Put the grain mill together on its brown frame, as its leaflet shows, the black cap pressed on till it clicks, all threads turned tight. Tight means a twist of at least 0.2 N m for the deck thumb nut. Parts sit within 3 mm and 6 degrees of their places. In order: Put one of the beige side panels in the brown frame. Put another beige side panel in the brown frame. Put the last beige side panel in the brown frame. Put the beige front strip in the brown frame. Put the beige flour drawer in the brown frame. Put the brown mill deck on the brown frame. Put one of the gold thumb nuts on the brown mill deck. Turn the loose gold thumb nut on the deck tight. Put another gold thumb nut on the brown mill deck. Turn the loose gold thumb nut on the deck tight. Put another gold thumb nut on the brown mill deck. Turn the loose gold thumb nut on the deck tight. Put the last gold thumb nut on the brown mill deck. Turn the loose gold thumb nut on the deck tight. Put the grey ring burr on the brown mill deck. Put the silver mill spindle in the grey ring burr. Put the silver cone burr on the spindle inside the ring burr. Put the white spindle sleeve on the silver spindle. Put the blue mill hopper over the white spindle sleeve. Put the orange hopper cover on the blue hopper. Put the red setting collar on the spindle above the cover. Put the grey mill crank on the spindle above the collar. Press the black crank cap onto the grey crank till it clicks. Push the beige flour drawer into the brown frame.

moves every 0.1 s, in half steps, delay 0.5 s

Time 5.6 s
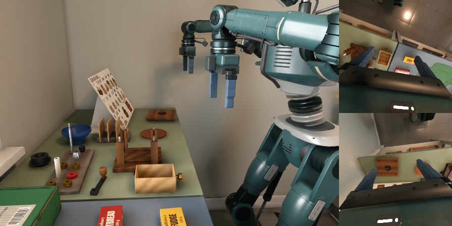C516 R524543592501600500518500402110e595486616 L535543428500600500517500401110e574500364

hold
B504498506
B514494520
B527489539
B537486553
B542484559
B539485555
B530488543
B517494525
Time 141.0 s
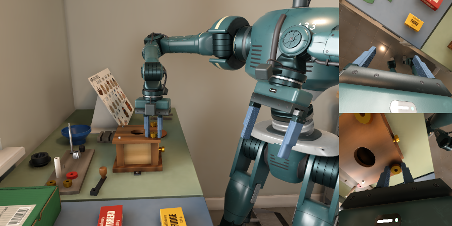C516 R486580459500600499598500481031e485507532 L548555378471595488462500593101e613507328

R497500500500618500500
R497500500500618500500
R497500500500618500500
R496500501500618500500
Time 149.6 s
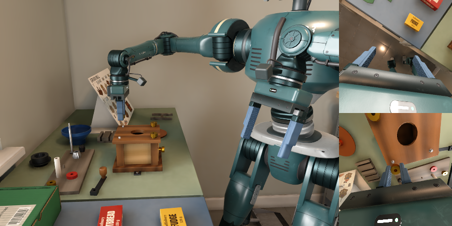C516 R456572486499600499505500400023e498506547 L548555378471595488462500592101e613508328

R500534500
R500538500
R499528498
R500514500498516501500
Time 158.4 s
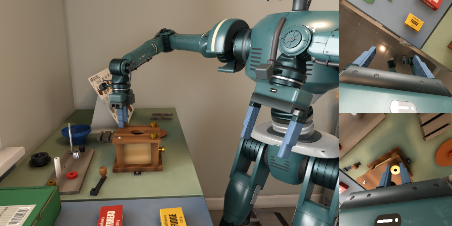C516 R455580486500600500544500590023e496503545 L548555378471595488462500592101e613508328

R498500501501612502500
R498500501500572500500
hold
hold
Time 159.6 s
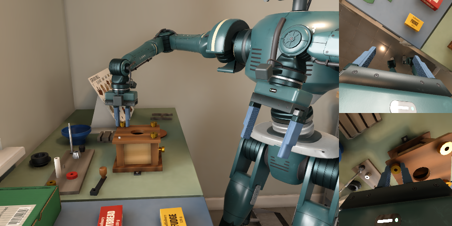C516 R455580486499600500600501506031e496503545 L548555378471595488462500593101e613508328

R500500500500378500500
R500500500500378500500e498506501
R500500500500380500500
R500500500501380502500
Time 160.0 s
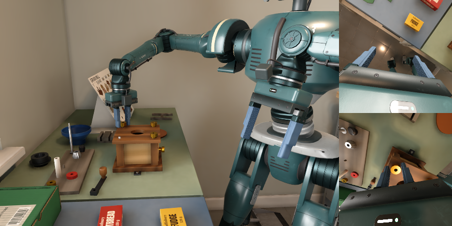C516 R455580486500600499558501581031e496503545 L548555378471595488462500593101e613508328

R501500502501378502500
R500500500500378500500
R500500500502380499500
R500500500502380499500
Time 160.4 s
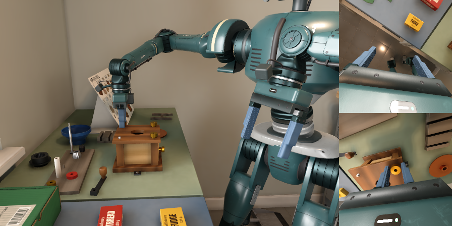C516 R455579486500600499474501597031e496503545 L548555378471595488462500593101e613508328

R500500500500378500500
R500500500500378500500
R500500500500380500500
R499500498500380500500
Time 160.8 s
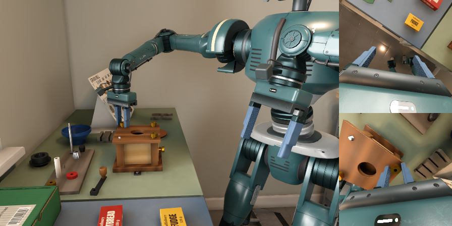C516 R455580486499600500409499541031e496503545 L548555378471595488462500592101e613508328

R500500500500378500500
R500500500502378499500
R500500500502380499500
R500500500500380500500
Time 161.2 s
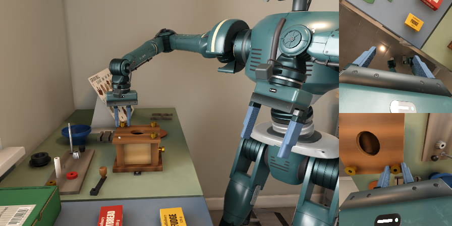C516 R455580486499600500411499455031e496503545 L548555378471595488462500592101e613508328

R500500500500378500500
R500500500500378500500e498506501
R500500500502388499500
R500500500500428500500
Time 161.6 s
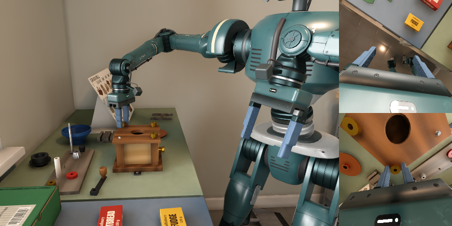C516 R455580486499600500478500402031e496503545 L548555378471595488462500592101e613508328

hold
R500500500500496500500
hold
R500500500500502500484
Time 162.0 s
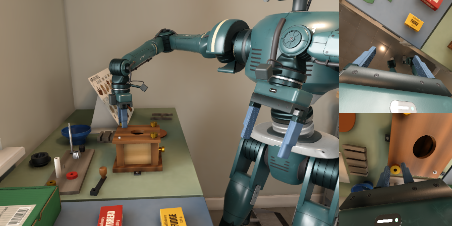C516 R455579486499600500560500420031e496503545 L548555378471595488462500593101e613508328

R500500500500514500500
R500500500500534500500
R500500500500568500500
R500500500500600500500
R500500500500616500500
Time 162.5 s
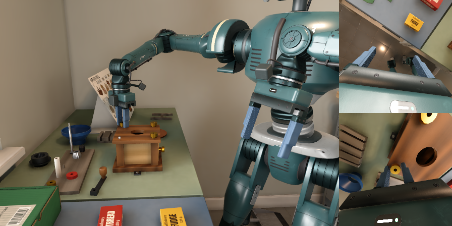C516 R455580486499600500569500428031e496503545 L548555378471595488462500592101e613508328

R500500500500618500500
R500500500500618500500
R500500500500618500500
R499500498500618500500
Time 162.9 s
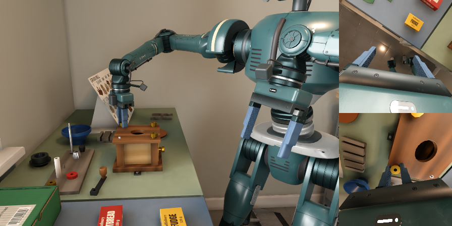C516 R455580486499600500539500408024e496503545 L548555378471595488462500593101e613508328

R499500498498618501500
R499500498498618501500
R499500498500618500500
R499500498500618500500
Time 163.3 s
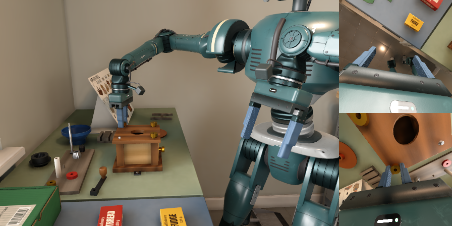C516 R455580486500600500456500410024e496503545 L548555378471595488462500593101e613508328

R499500498500618503500
R498500497500620503500
R498500497498620501500
R498500497498618501500e498506501
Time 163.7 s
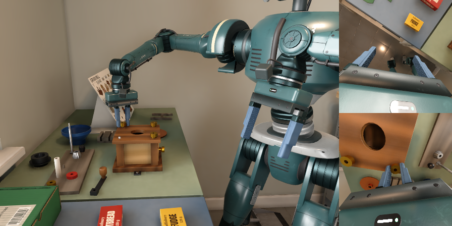C516 R455580486500600500403500475024e496503545 L548555378471595488462500593101e613508328

R496500498500618500500
R496500498500618503500
R496500498500618503500
R496500498501618502500
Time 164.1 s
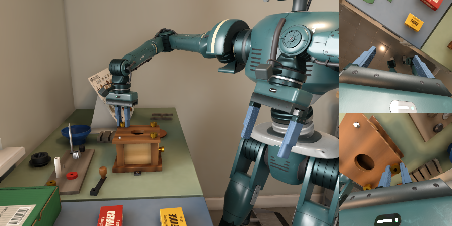C516 R455580486500600500418500558024e496503545 L548555378471595488462500593101e613508328

R497500500500620500500
R497500500500618500500
R497500500501618502500
R497500500501618502500
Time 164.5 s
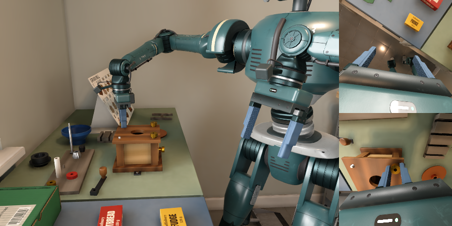C516 R456580486500600500502500600024e496503545 L548555378471595488462500592101e613508328

R497500500501618502500
R497500500498618501500
R498500501498610501500
R498500501500572500500
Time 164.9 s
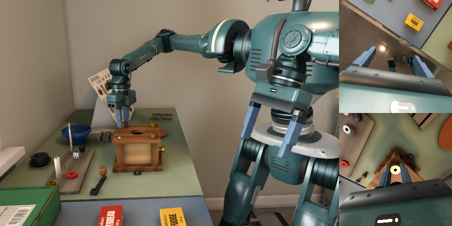C516 R455580486500600500570500572024e496503545 L548555378471595488462500592101e613508328

hold
hold
R498500501501500502500
hold
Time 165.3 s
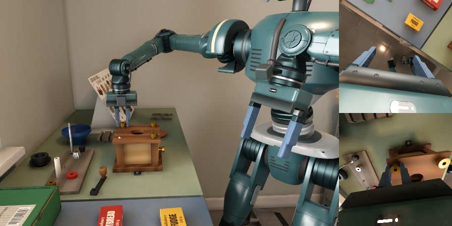C516 R455580486500600500600500494024e496503545 L548555378471595488462500592101e613508328

hold
R498500501500450500510
R498500501500402500507
R500500500500380500500
R502500499501380502500
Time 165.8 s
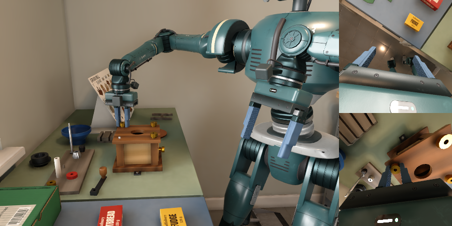C516 R455580486500600500596500473024e496503545 L548555378471595488462500592101e613508328

R502500499500380500500
R500500500500378500500
R500500500500378500500
R500500500500378500500
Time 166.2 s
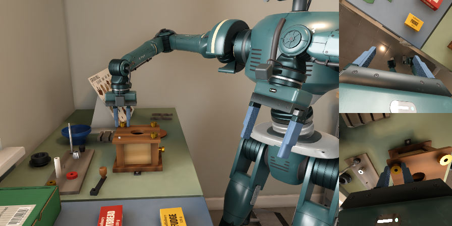C516 R455580486500600500596500529031e496503545 L548555378471595488462500593101e613508328

R500500500500380500500
R500500500500380500500
R500500500500380500500
R500500500500378500500
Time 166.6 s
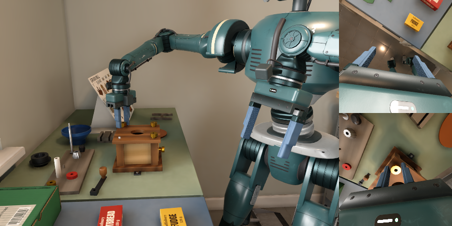C516 R455580486499600500538500592031e496503545 L548555378471595488462500593101e613508328

R500500500500378500500
R500500500500380500500
R500500500500380500500
R500500500500378500500
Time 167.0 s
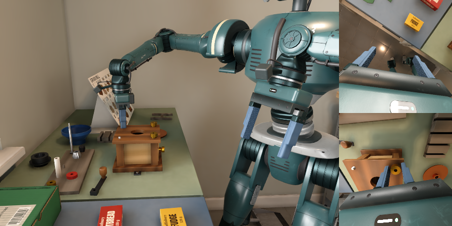C516 R455580486499600500453500588031e496502545 L548555378471595488462500592101e613508328

R500500500500378500500
R500500500500380500500
R500500500502380499500
R500500500502378499500
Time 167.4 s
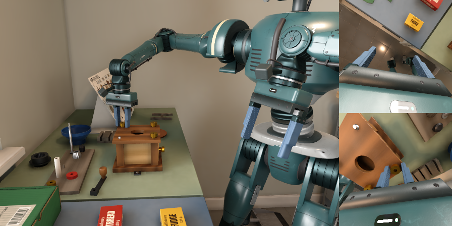C516 R455580486499600500402500520031e496502545 L548555378471595488462500592101e613508328

R500500500500378500500
R500500500500380500500e501506504
R500500500500380500500
R499500498500378500500
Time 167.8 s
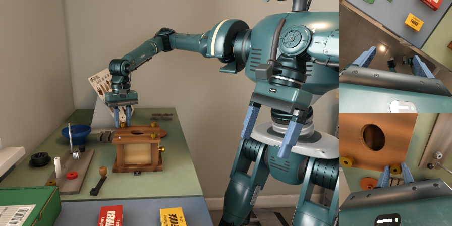C516 R455580486500600500423500436031e496502544 L548555378471595488462500592101e613508328

R500500500500378500500
R500500500500388500500
R500500500500428500500
R500500500
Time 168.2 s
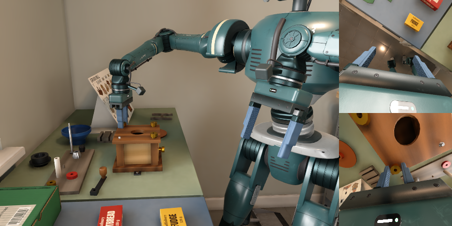C516 R455580486499600500500500400031e496503545 L548555378471595488462500593101e613508328

R500500500500496500500
hold
R500500500500502500484
R500500500500514500500
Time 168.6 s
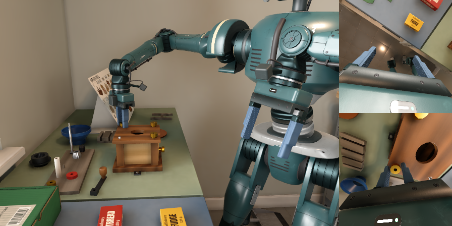C516 R455580486499600499570500428031e496503545 L548555378471595488462500592101e613508328

R500500500500534500500
R500500500500568500500
R500500500500600500500
R500500500500616500500
R500500500500618500500
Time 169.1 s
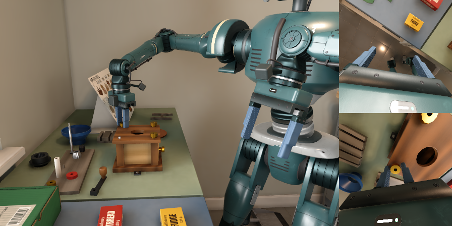C516 R455580486499600499569500427025e496503545 L548555378471595488462500592101e613508328

R500500500500618500500
R500500500500618500500
R500500497500618500500
R500500497500618500500
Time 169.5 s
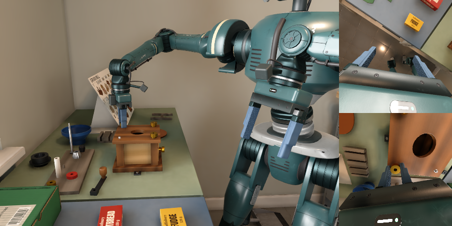C516 R455580486499600500519500402025e496502545 L548555378471595488462500593101e613508328

R500500497500618500500
R500500497500618500500
R499500498500620500500
R498500497498618501500
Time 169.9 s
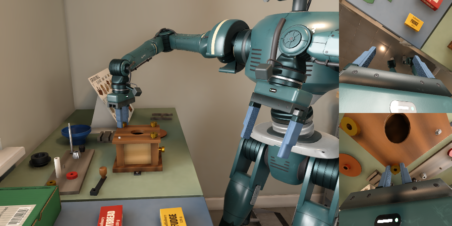C516 R455580486500600500430500429025e496502545 L548555378471595488462500593101e613508328

R498500497498618501500
R498500497498618501500
R498500497500618503500
R498500497501618502500
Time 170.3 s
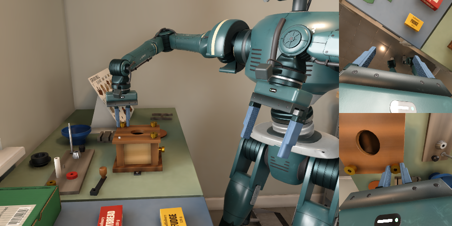C516 R455580486500600500400500496025e496502545 L548555378471595488462500593101e613508328

R496500498501620502500
R496500498500620503500
R496500498500618503500e500508503
R496500498501618502500
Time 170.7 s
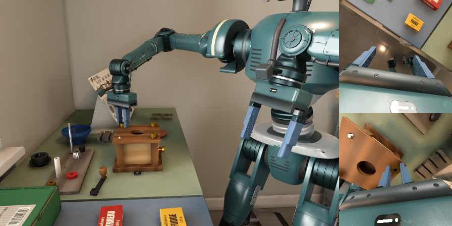C516 R456580486500600500441500580025e496502544 L548555378471595488462500593101e613508328

R497500500501618502500
R497500500501618502500
R497500500501618502500
R497500500500618500500
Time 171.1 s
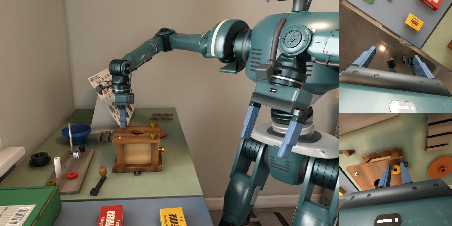C516 R456580486500600500513500599025e496502545 L548555378471595488462500592101e613508328

R497500500500618500500
R498500501500612500500
R498500501500572500500
hold
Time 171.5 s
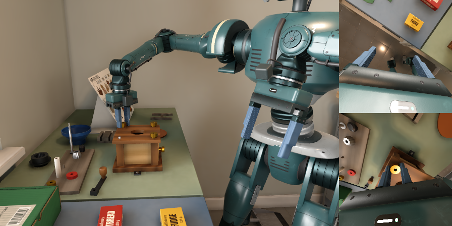C516 R455580486500600500584500555025e496503545 L548555378471595488462500592101e613508328

hold
hold
R498500501501452502510
R498500501500404500507
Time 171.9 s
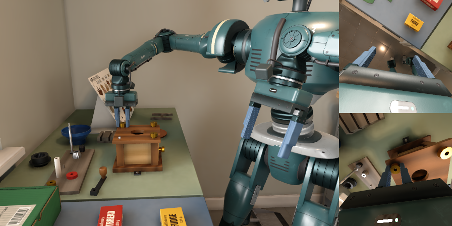C516 R455580486500600500597500477025e496503544 L548555378471595488462500592101e613508328

R500500500500382500500
R500500500500380500500
R502500499500380500500
R500500500500382500500
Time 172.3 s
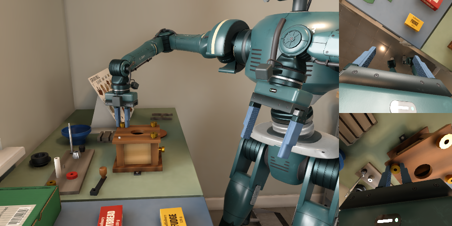C516 R455580486500600500597500476026e496503544 L548555378471595488462500592101e613508328

R500500500500380500500
R500500500500380500500
R500500500500380500500
R500500500500382500500
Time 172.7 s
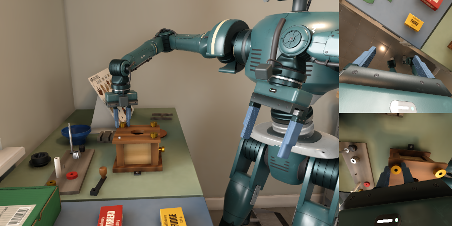C516 R455580486499600500582501557032e496503544 L548555378471595488462500593101e613508328

R500500500500382500500
R500500500500380500500
R500500500501380502500
R500500500501380502500
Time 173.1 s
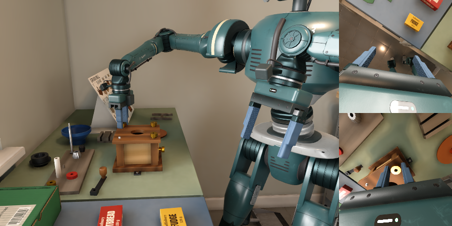C516 R455580486499600499509501600032e496502544 L548555378471595488462500592101e613508328

R500500500502380499500
R500500500502382499500
R500500500500382500500e501506504
R500500500500380500500
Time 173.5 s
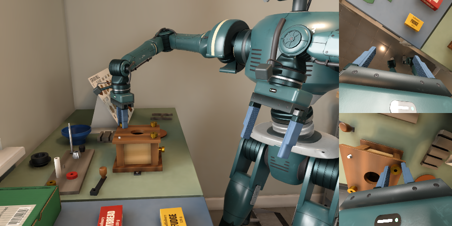C516 R455580486499600500422500563032e496502544 L548555378471595488462500592101e613508328

R500500500500380500500
R501502502502382499500
R500500500502382499500
R500500500500380500500
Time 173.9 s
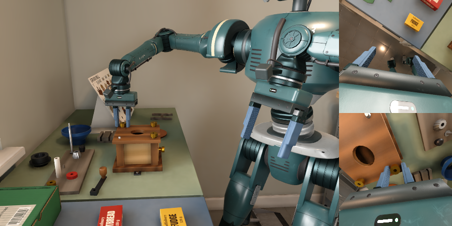C516 R455580486499600500400499492032e496503545 L548555378471595488462500592101e613508328

R500500500500380500500
R500500500500390500500
R500500500502430499500
R500500500500472500500
